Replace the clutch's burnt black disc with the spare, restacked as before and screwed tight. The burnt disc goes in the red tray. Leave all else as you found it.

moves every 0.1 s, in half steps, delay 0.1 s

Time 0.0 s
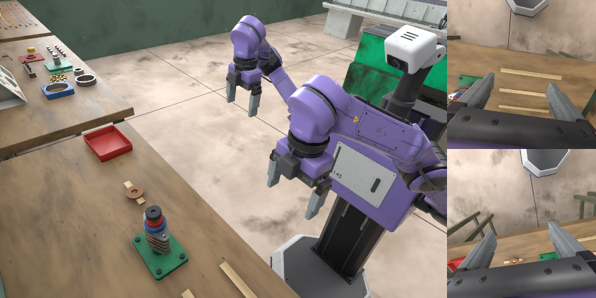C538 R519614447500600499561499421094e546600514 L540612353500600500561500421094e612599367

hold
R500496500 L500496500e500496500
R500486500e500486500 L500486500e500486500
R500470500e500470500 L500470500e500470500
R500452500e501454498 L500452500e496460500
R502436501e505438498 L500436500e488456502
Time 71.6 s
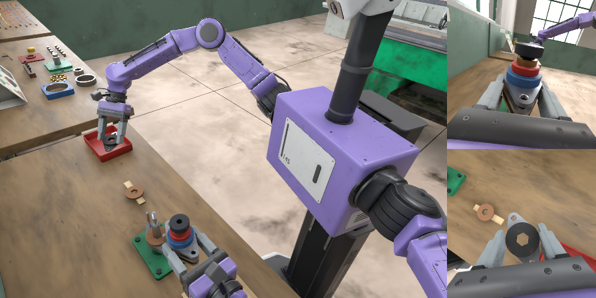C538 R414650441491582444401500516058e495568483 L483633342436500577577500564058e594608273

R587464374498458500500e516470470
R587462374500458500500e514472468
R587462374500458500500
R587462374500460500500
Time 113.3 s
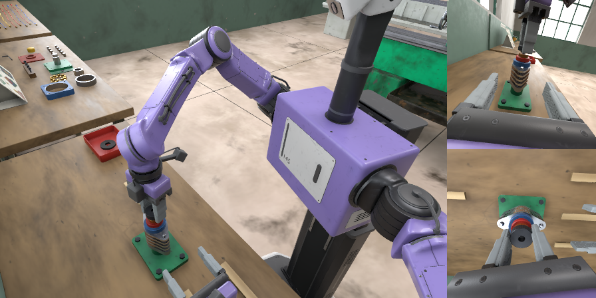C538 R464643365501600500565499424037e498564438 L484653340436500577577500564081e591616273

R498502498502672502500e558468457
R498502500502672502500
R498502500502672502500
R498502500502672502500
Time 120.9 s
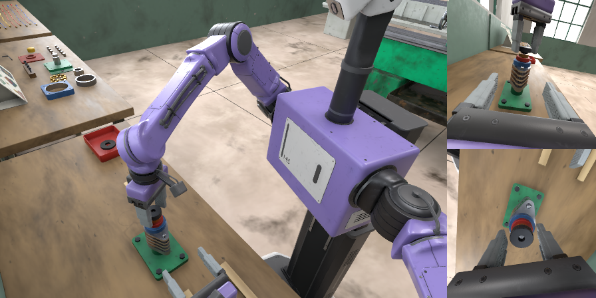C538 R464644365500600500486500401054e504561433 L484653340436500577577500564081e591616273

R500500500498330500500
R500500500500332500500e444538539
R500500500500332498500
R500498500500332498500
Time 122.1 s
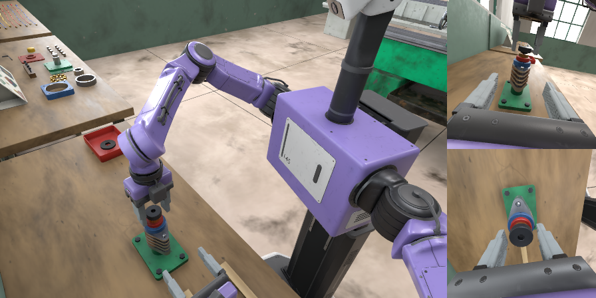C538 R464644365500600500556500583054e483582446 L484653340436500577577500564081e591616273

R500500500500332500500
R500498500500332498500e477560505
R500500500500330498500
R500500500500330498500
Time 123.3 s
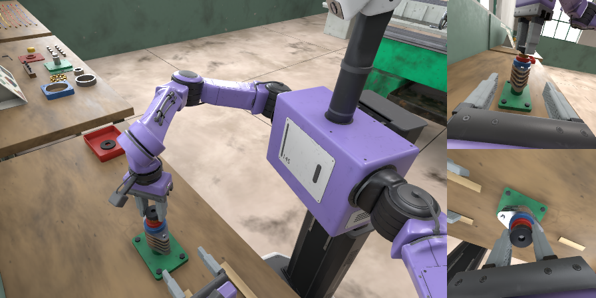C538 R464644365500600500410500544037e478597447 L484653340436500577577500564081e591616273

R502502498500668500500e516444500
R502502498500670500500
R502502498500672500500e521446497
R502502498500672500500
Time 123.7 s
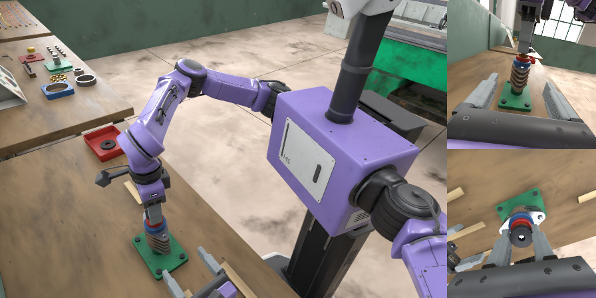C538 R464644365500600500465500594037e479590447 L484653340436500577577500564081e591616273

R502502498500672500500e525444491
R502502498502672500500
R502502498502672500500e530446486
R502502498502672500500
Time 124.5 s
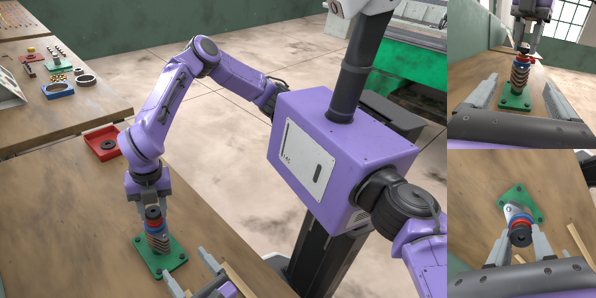C538 R464644365500600500600500502037e490571443 L484653340436500577577500564081e591616273

R500502498500672502500e549454468
R500502498500672502500
R500502498502672502500
R500502498502672502500e556464459
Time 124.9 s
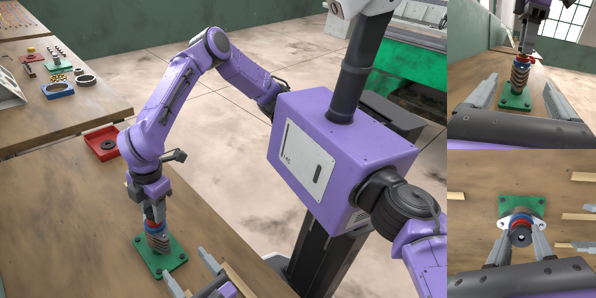C538 R464644365501600500573499431037e495566439 L484653340436500577577500564081e591616273

R500502500502672502500
R500502500502672502500
R500502500502672502500
R500502500502672500500e557482451
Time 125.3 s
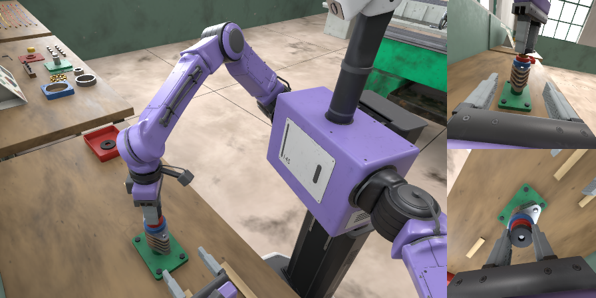C538 R464644365501600499480500402037e506560432 L484653340436500577577500564081e591616273

R500502500502664500500
R500502500502622500500
hold
R500502502502532500500
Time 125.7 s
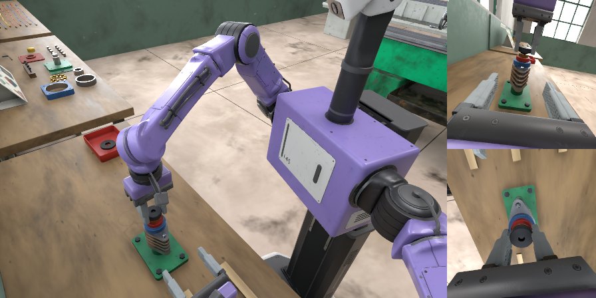C538 R464644365500600499417500444037e513558426 L484653340436500577577500564081e591616273

hold
hold
hold
R500502502502452500517
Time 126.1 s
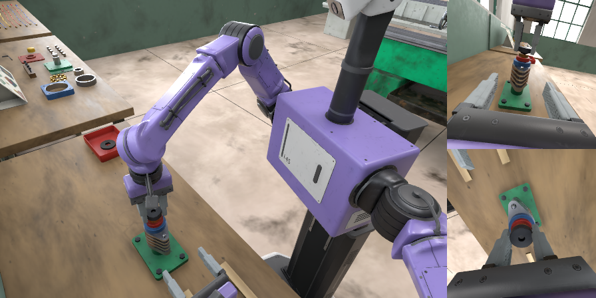C538 R464644365500600500413500451037e513558425 L484653340436500577577500564081e591616273

R500502500502402500500
R500502500500358500500e450512540
R498498500500340500500
R498498502500334498500
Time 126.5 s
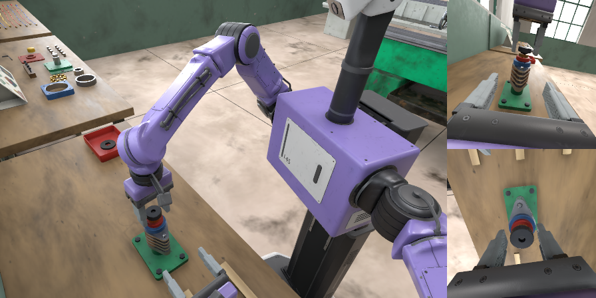C538 R464644365500600500445500416054e508559430 L484653340436500577577500564081e591616273

R500498502500332498500e442526545
R500500500500332498500
R500500500500332500500
R500500500500332500500e444540539
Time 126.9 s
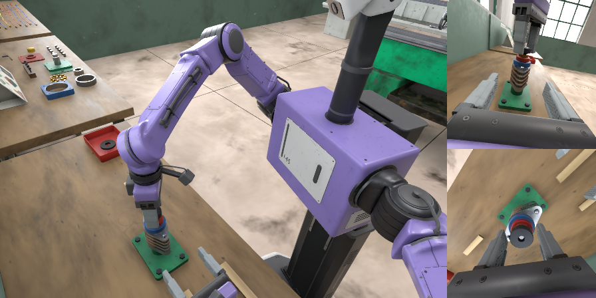C538 R464644365501600500530500405054e499563436 L484653340436500577577500564081e591616273

R500498500500332500500
R500498500498332498500
R498498500498332498500e452550530
R500500500500332498500
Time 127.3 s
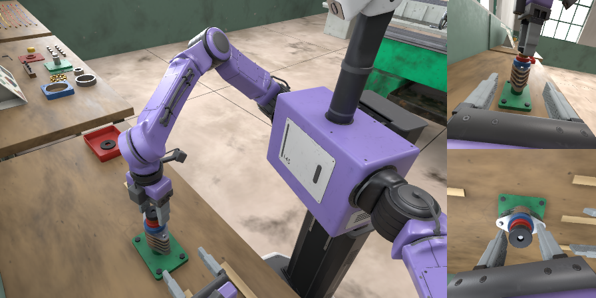C538 R464644365500600500589500454054e493568441 L484653340436500577577500564081e591616273

R500500500500332500500e456554524
R500500500500330500500
R500500500500330500500
R500500500500330500500e466558516
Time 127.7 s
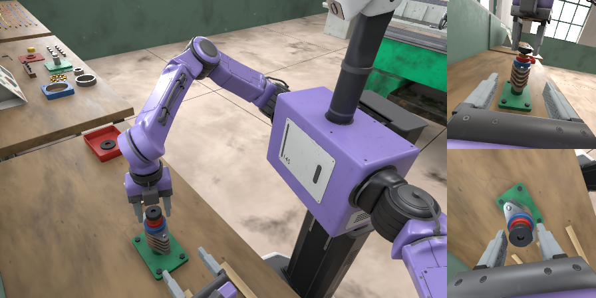C538 R464644365500600500586499550054e485578445 L484653340436500577577500564081e591616273

R500500500498332500500
R500500500498332498500
R498500500500332500500e475558507
R500500500500332500500
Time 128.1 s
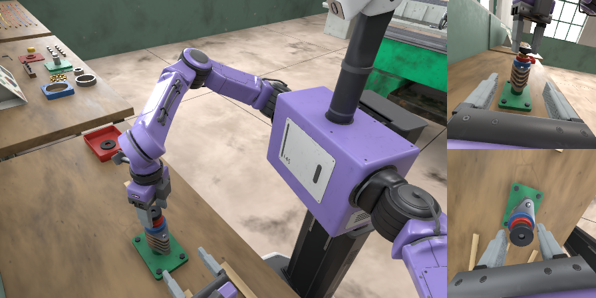C538 R464644365501600500515500599054e481586447 L484653340436500577577500564081e591616273

R500500500500332500500e480560501
R500500500500332500500
R500500500500330500500e484560496
R500500500500330500500
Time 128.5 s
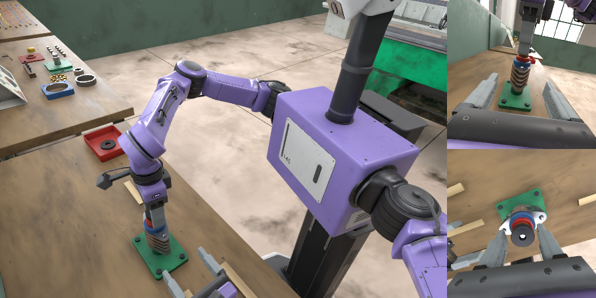C538 R464644365500600500432500574054e478595447 L484653340436500577577500564081e591616273

R500500500500348500460
R500500500500430500460e496524499
R500500500500528500460
R502500498500606500490e507468505
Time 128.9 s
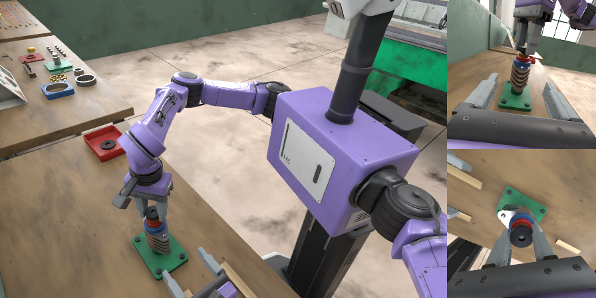C538 R464644365500600500401500515037e477600447 L484653340436500577577500564081e591616273

R502500498500648500490
R502500498500664500490e514448504
R504500499500670500500
R504500499500672500500e518444500
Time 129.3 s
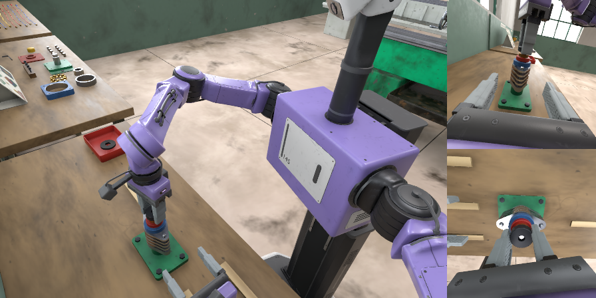C538 R464644365500600500428500569037e478595447 L484653340436500577577500564081e591616273

R504502499500672500500
R504502499500672500500e523444495
R504502499500672502500
R504502499500672502500e528444490
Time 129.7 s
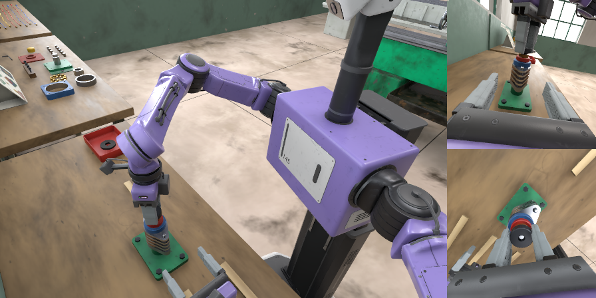C538 R464644365501600500520500598037e482584447 L484653340436500577577500564081e591616273

R504502499500672502500
R502502498500672500500
R502502498500672500500e537446481
R502502498500672502500
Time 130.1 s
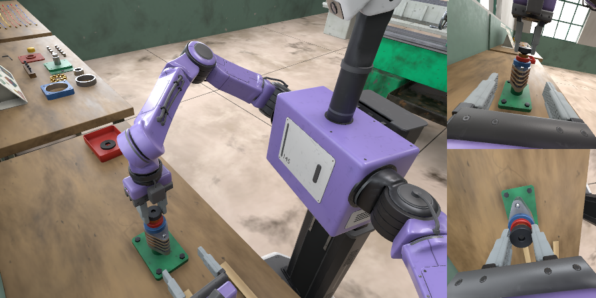C538 R464644365500600500589500546037e487575444 L484653340436500577577500564081e591616273

R502502498500672502500e542452475
R502502498500672502500
R500502498500674502500
R500502498502674502500e551456464
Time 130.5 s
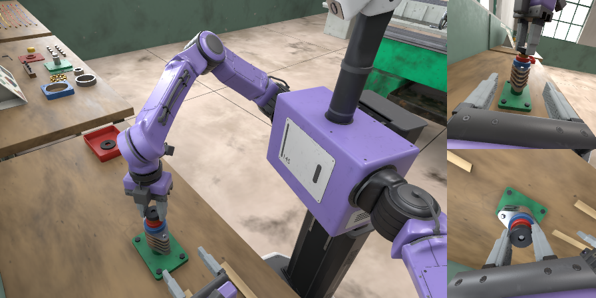C538 R464644365501600500595499470037e492570442 L484653340436500577577500564081e591616273

R500502498502674502500
R500502498502674502500
R500502498502674502500
R500502500502674502500e559472453
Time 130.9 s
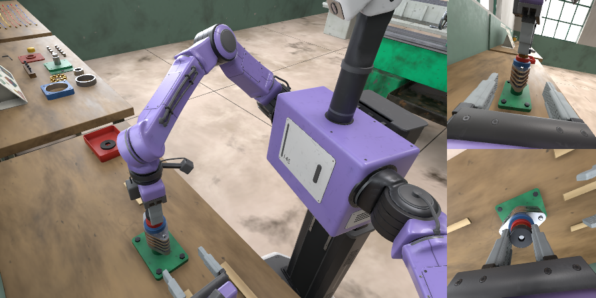C538 R464644365501600500526499403037e502562435 L484653340436500577577500564081e591616273

R500502500502674502500
R500502500502674500500
R498502500502666500500
R498502500502624500500
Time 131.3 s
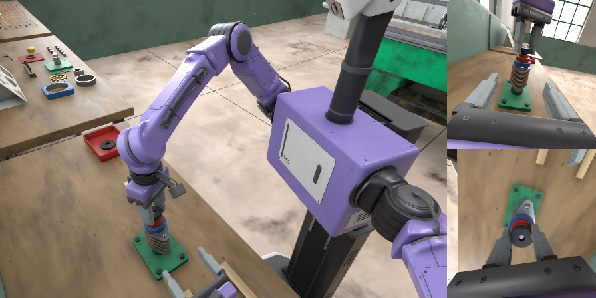C538 R464644365500600500441500420037e510558428 L484653340436500577577500564081e591616273

R500500502502576500500
R498500502
hold
hold
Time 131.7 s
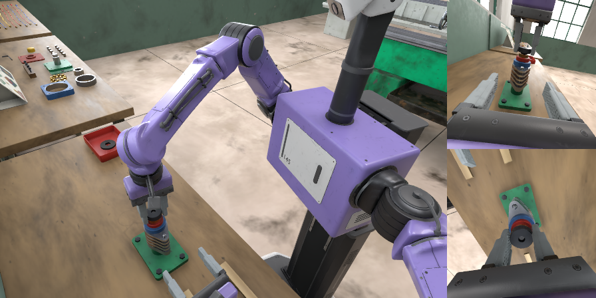C538 R464644365501600500413501450038e514558425 L484653340436500577577500564081e591616273

hold
R500500502500504500533
hold
hold
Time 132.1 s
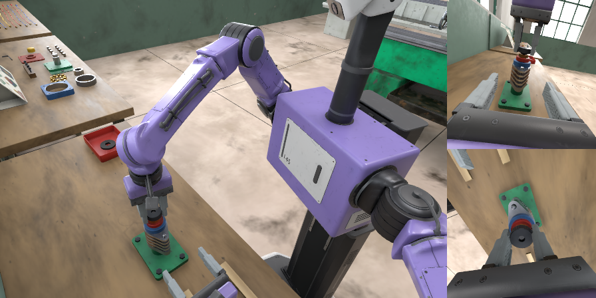C538 R464644365501600500413501451046e514558425 L484653340436500577577500564081e591616273

hold
R500496500
R500472500
R499442504500498502506e506484519
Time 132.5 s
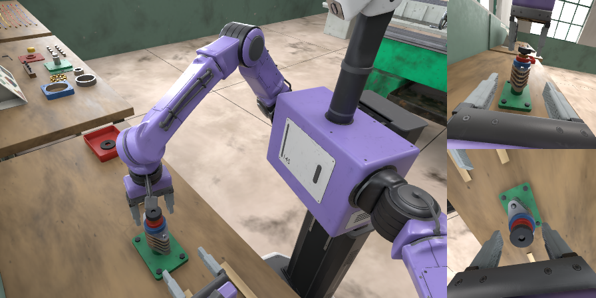C538 R464644365501600500412501452070e514558425 L484653340436500577577500564081e591616273

R497416524500486500500
R495406552500470500515
R492424588500450500500
R491448616500436500507
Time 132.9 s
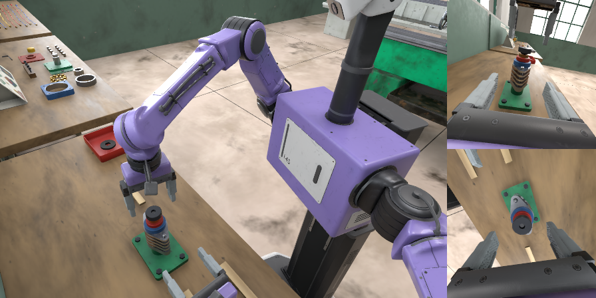C538 R464632369500600500416500445087e515553433 L484653340436500577577500564081e591616273

R490470622500432500500
R493484612500436498500
R496492578500454498500
hold
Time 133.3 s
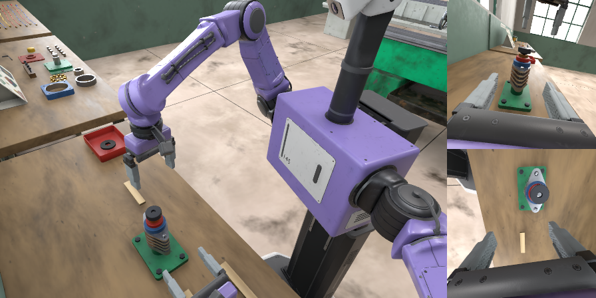C538 R462627385500600499437499423094e515549446 L484653340436500577577500564081e591616273

hold
R499500504
hold
hold
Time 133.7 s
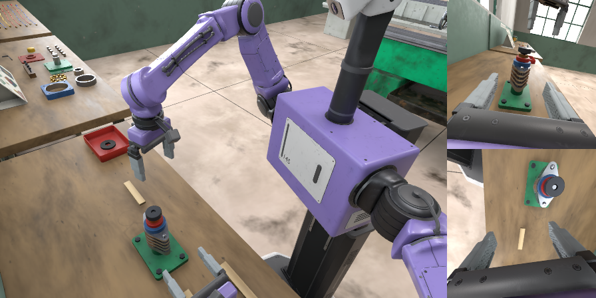C538 R462627390500600500446500416094e515548451 L484653340436500577577500564081e591616273

hold
hold
hold
hold
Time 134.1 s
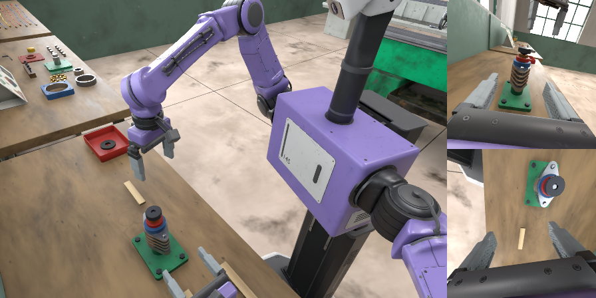C538 R462627390501600500446500416094e515548451 L484653340436500577577500564081e591616273

hold
hold
hold
hold
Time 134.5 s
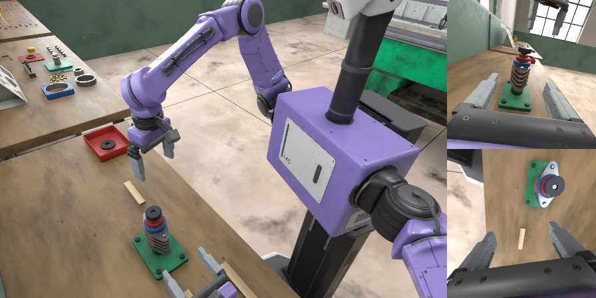C538 R462627390501600500446500416094e515548451 L484653340436500577577500564081e591616273

hold
hold
hold
hold
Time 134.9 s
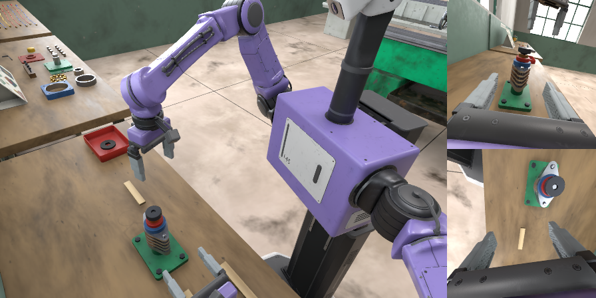C538 R462627390501600500446500416094e515548451 L484653340436500577577500564081e591616273

done
